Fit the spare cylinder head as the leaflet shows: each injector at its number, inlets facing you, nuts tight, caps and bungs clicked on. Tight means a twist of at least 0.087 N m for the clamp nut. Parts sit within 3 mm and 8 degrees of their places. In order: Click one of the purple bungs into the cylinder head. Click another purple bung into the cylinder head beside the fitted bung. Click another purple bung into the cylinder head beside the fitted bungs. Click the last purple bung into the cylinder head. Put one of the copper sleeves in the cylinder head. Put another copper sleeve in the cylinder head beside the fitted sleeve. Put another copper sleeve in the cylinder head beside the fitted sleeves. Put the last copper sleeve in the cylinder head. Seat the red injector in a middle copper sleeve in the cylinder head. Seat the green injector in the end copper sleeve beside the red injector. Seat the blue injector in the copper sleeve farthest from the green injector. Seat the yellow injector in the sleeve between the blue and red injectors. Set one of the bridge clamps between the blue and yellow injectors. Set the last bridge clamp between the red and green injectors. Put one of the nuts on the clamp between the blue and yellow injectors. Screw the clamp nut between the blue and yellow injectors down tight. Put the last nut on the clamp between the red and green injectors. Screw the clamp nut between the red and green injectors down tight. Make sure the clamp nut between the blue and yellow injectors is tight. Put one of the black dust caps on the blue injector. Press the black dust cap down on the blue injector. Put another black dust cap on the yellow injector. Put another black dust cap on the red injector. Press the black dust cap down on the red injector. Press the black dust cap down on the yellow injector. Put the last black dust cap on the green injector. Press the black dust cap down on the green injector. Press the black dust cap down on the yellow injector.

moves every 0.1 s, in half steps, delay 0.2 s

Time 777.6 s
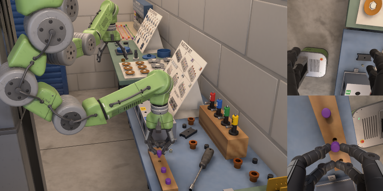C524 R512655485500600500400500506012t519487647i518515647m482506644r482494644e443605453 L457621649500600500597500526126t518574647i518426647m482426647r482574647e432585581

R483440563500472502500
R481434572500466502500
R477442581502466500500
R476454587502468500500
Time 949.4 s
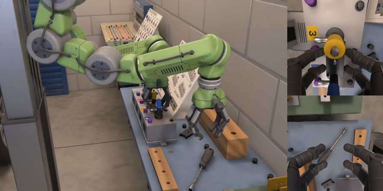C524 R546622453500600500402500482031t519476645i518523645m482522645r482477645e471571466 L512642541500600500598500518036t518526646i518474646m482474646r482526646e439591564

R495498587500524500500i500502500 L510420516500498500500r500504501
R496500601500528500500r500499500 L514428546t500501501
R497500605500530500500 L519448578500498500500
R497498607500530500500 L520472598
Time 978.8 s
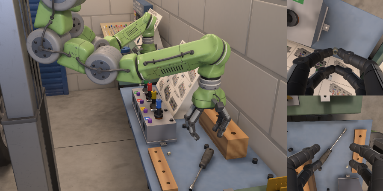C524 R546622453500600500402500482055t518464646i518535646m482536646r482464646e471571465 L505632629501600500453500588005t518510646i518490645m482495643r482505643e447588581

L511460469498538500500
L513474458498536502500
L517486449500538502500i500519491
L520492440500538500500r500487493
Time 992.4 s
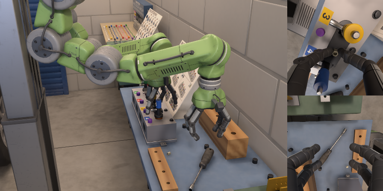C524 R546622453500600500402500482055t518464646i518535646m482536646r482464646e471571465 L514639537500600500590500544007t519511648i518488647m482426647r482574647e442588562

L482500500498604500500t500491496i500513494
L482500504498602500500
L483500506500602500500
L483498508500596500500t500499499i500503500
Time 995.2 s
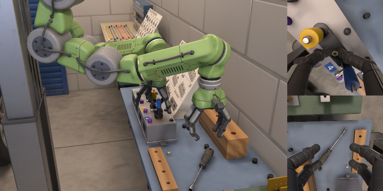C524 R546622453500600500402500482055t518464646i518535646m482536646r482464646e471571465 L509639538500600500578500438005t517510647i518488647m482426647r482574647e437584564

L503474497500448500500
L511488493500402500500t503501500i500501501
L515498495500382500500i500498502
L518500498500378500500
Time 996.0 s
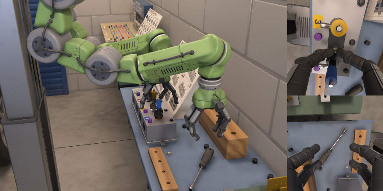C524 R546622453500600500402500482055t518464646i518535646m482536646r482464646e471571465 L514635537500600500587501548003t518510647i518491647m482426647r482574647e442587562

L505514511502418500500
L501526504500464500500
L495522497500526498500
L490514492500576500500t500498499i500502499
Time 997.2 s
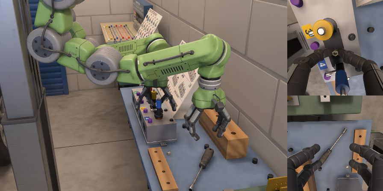C524 R546622453500600500402500482055t518464646i518535646m482536646r482464646e471571465 L511639537500600500598500479006t519510647i518489647m482426647r482574647e439588563

L491484506500556500500
L496472501500508500500
L503476495500448500500
L511488493500402500500
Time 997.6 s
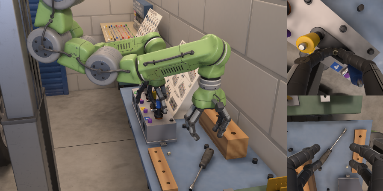C524 R546622453500600500402500482055t518464646i518535646m482536646r482464646e471572465 L509638538500600500573500432006t517511648i518489648m482426647r482574647e437585564

L515498495500382500500t502505501i500497500
L518498498500378500500
L517498504500378500500t501504501
L516500507500380500500t500501500
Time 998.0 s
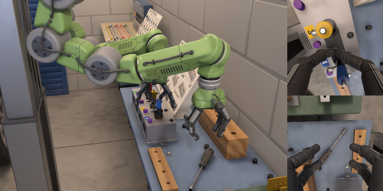C524 R546622453500600500402500482055t518464646i518535646m482536646r482464646e471571465 L511635537500600500600500495000t518507646i518493646m482426647r482574647e440587563

L512500510500380500500
L511498512500386500500
L504498509500428500500
L501498504500474500500
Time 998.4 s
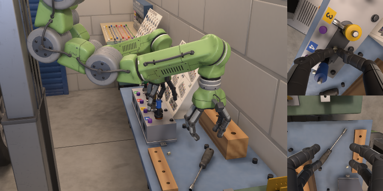C524 R546622453500600500402500482055t518464646i518535646m482536646r482464646e471571465 L515635538500600500559500581003t518509646i518490646m482426647r482574647e444590562

hold
hold
L498516502500492500500
L498528502500490500500
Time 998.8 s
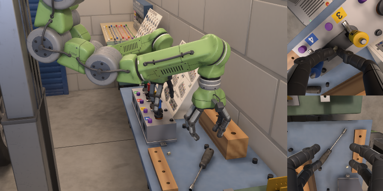C524 R546622453500600500402500482055t518464646i518535646m482536646r482464646e471571465 L516635539500600500549500587003t518509646i518490646m482426647r482574647e444590562

L495522497500528500500
L488514492500576500500t500498500i500502500
L486502491500600498500t500495499i500505500
L484500491500604500500t500494498i500507499
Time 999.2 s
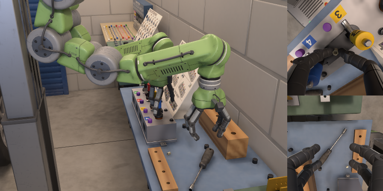C524 R546622453500600500402500482055t518464646i518535646m482536646r482464646e471571465 L515639538500600500567500574008t518512647i518488647m482426647r482574647e443591562

L482502494500604500500t500492498i500510498
L481502498500604500500t500491497i500511497
L480502502500606500500t500490496i500512495
L480502504500606500500
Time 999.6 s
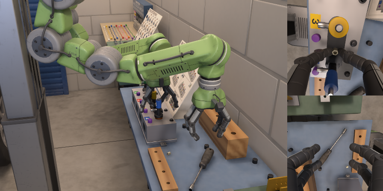C524 R546622453500600500402500482055t518464646i518535646m482536646r482464646e471571465 L513639536500600500598500517006t518511648i518489648m482426647r482574647e442590562

L483502508498604500500
L484500510498596500500
L489486507500558500500
L497472503500508500500t500499499i500502499
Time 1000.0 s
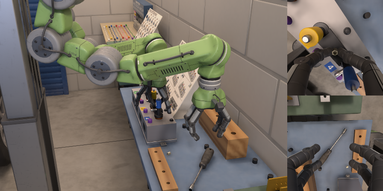C524 R546622453500600500402500482055t518464646i518535646m482536646r482464646e471571465 L509639537499600500583500444006t518510647i518488648m482426647r482574647e438588563

L505474497500448498500i500503498
L511488493500404498500t500499498i500504497
L513498495500384500500t500501500i500500499
L518498498500378500500i500499501
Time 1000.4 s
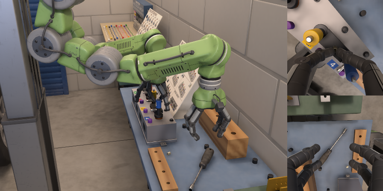C524 R546622453500600500402500482055t518464646i518535646m482536646r482464646e471571465 L510635537500600500592500462001t518509646i518492646m482426647r482574647e439587563

L517500504500378500500t500501501i500498502
L516500507500378500500
L512500510500378500500
L511500512500386500500
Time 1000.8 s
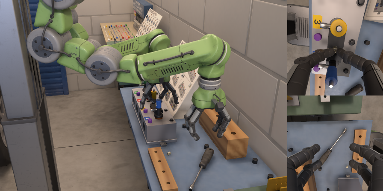C524 R546622453500600500402500482055t518464646i518535646m482536646r482464646e471571465 L514636537500600500587500549003t518510646i518491647m482426647r482574647e443590562

L505514511500420500500
L501526506500462500500
L496522499500524500500
L490514492500576500500t500497500i500503499
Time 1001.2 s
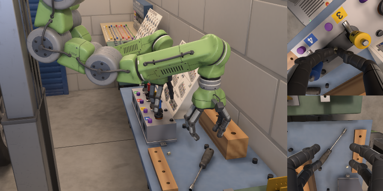C524 R546622453500600500402500482055t518464646i518535646m482536646r482464646e471571465 L516637539500600500546500589005t518510647i518490647m482426647r482574647e444592562

L487502489500600498500t500495499i500505498
L484502491500606500500t500493498i500507497
L481502496500606500500t499491497i500509496
L481502498498606500500t499490496i500511495
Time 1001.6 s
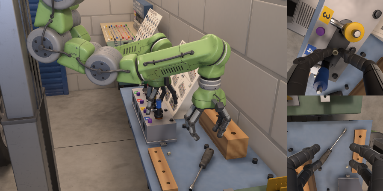C524 R546622453500600500402500482055t518464646i518535646m482536646r482464646e471571465 L514639537500600500585500553008t519511648i518488647m482426647r482574647e443592562

L481502498498606500500t499490496i500512495
L480502502500606500500t499491495i500514495
L481500506500606500500
L483498508500598500500
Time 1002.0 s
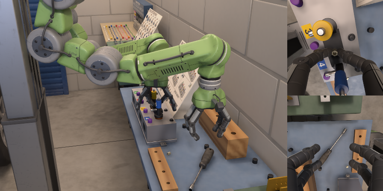C524 R546622453500600500402500482055t518464646i518535646m482536646r482464646e471571465 L511639537500600500598500479005t518509647i518488647m482426647r482574647e440590563

L489484505498558500500
L496472501498508500500
L505474497500450500500
L511488493502404500500t501502501i500500499
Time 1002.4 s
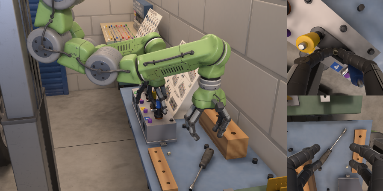C524 R546622453500600500402500482055t518464646i518535646m482536646r482464646e471571465 L509637538500600499575500433002t517508645i518490647m482426647r482574647e437588564

L515498493500382500500i500497501
L518500498500378500500
L517500502500378500500
L516498507500378500500
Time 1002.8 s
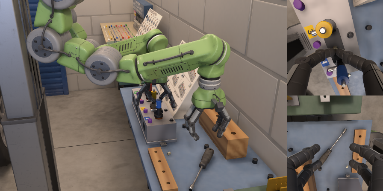C524 R546622453500600500402500482055t518464646i518535646m482536646r482464646e471571465 L512635537500600500600500495002t518509646i518491646m482426647r482574647e440589563

L513498511500380500500
L511502514500386500500
L505516511500418500500
L501526504500464500500
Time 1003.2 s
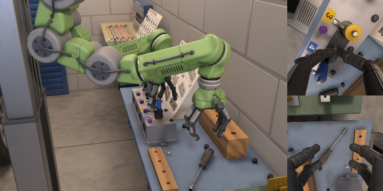C524 R546622453500600500402500482055t518464646i518535646m482536646r482464646e471571465 L515636538500600500567500574003t518510646i518491647m482426647r482574647e444591562

L495520497500526500500
L490512492500576500500t500497500
L486502491500600498500t500495499i500504498
L484502491500606498500t500493499i500505498
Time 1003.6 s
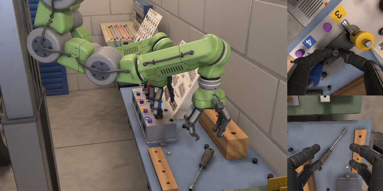C524 R546622453500600500402500482055t518464646i518535646m482536646r482464646e471571465 L516639538500600500559500580008t518512647i518489647m482426647r482574647e444593562

L482502494500606500500t500492498i500507497
L481502496500606500500t500492497i500509497
L480502500500606500500t500492496i500512496
L480502502500606500500
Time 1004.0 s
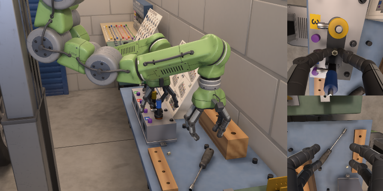C524 R546622453500600500402500482055t518464646i518535646m482536646r482464646e471571465 L512639537500600500600500508006t519510647i518488647m482426647r482574647e441591562

L481502506500604500500
L484500510498596500500t500500499i500504499
L490486508498560500500i500506499
L497474503500510500500t499499499i500507498
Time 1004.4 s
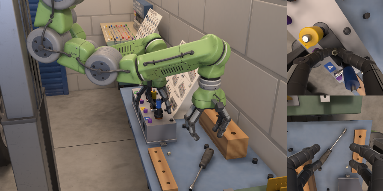C524 R546622453500600500402500482055t518464646i518535646m482536646r482464646e471571465 L509639537500600500583500445006t519510647i518488647m482426647r482574647e438590563

L505476497500450500500t499496498i500509497
L512490491500404500500t499496499i500509496
L515498495500382500500t500499500i500500499
L516498498500378500500t501500501i500496501
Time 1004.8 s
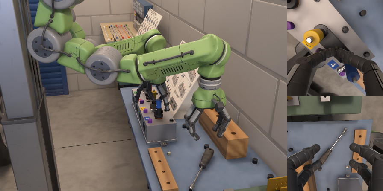C524 R546622453500600500402500482055t518464646i518535646m482536646r482464646e471571465 L510636537500600500592500462000t518509646i518495645m482426647r482574647e439589563

L517498502500378500500
L516498507500378500500t500501500i500497501
L513500511500378500500i500498501
L511500512500388500500
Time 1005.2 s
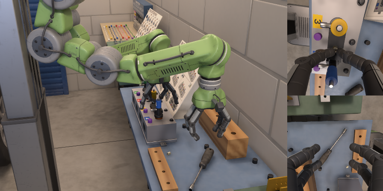C524 R546622453500600500402500482055t518464646i518535646m482536646r482464646e471571465 L514636537500600500587500549002t519509647i518492646m482426647r482574647e443592562

L506498509500430500500
L499498504500474500500
hold
hold
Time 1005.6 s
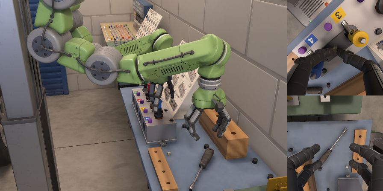C524 R546622453500600500402500482055t518464646i518535646m482536646r482464646e471571465 L516636539500600500550500587004t518510646i518491647m482426647r482574647e445593562

L500514500500490500500
L500528502
L495522497500530500500
L488514492500576500500t501497500i500502499
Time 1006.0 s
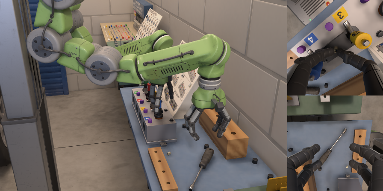C524 R546622453500600500402500482055t518464646i518535646m482536646r482464646e471571465 L516638539500600500545500589007t518511647i518489647m482426647r482574647e445594562

L486502491500598498500t501494500i500505498
L482502494500604500500t502493499i500506498
L481502496500606500500t501492499i500508498
L481504496498606500500t500492497i500510497
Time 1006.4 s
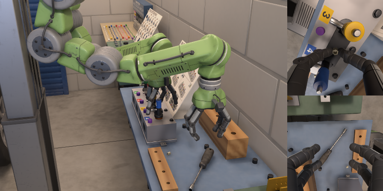C524 R546622453500600500402500482055t518464646i518535646m482536646r482464646e471571465 L514639537500600500589500545007t519510648i518488647m482426647r482574647e443593562

L480504500498606500500t498492496i500513496
L479504505500604500500t497493495i500514495
L481504508500604500500t496494494i500515494
L486500509500598502500t497494494i500515494
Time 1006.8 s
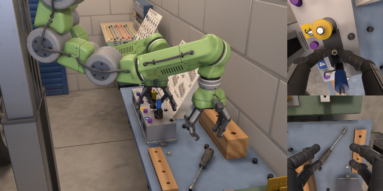C524 R546622453500600500402500482055t518464646i518535646m482536646r482464646e471571465 L511639537500600500595500470005t518510647i518489647m482426647r482574647e439591563

L491486506500560500500
L498472500498510500500
L507474494500450500500t505497502i500501499
L510488492500404500500t507500505
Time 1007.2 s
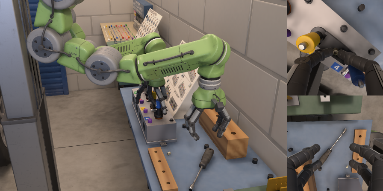C524 R546622453500600500402500482055t518464646i518535646m482536646r482464646e471572465 L509638538500600500573500432005t515511645i518490647m482426647r482574647e437590563

L515498493500382500500t504502504i500496501
L516500498500378500500t500501501
L517500502500378500500t498501499
L516498507500378500500t498501499
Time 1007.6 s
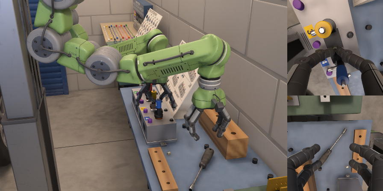C524 R546622453500600500402500482055t518464646i518535646m482536646r482464646e471571465 L512636536500600500600500505002t520508647i518491646m482426647r482574647e442591562

L513498511500378500500
L509502514500386500500
L505516511500420500500
L501526504500462500500
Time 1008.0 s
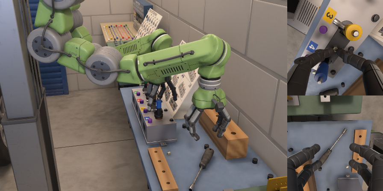C524 R546622453500600500402500482055t518464646i518535646m482536646r482464646e471571465 L515636538500600500559500581003t518509646i518490646m482426647r482574647e445594561

L495520497500524500500
L490512490500576500500i500502500
L487502489500602498500t500496499i500504499
L484502491500606498500t500494499i500506499
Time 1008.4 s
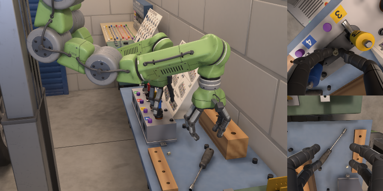C524 R546622453500600500402500482055t518464646i518535646m482536646r482464646e471571465 L515639538500600500566500575007t519512647i518488647m482426647r482574647e444594562

L482502494500606500500t499492498i500507498
L481504498500606500500t499491498i500509498
L480504500500606500500t499491496i500510496
L480504502500606500500
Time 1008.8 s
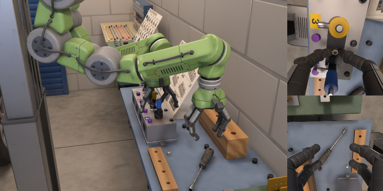C524 R546622453500600500402500482055t518464646i518535646m482536646r482464646e471571465 L513639537500600500598500517006t518510647i518488647m482426647r482574647e442593562

L481504506498606500500t501500498i500504498
L484500510498598500500t501500498i500505498
L489486507500558500500i500507498
L498474500500510500500t501497498i500508497
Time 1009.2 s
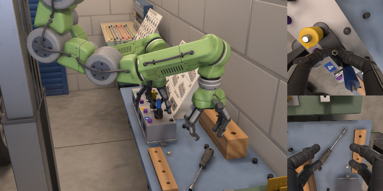C524 R546622453500600500402500482055t518464646i518535646m482536646r482464646e471571465 L509639537500600500583500445007t518511647i518488647m482426647r482574647e439592563

L505478497500450500500t500495499i500510497
L513490493500404500500i500509497
L515498495500382500500t499500501i500500501
L516498498500380500500i500496501
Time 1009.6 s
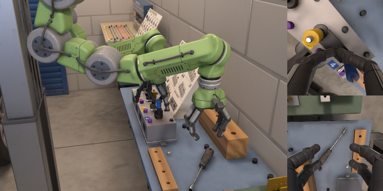C524 R546622453500600500402500482055t518464646i518535646m482536646r482464646e471571465 L510636537500600500593500462000t519509646i518495645m482426647r482574647e440591563

L515500503500378500500
L516498507500378500500t500500501i500496501
L513498511500378500500
L511502512500386500500
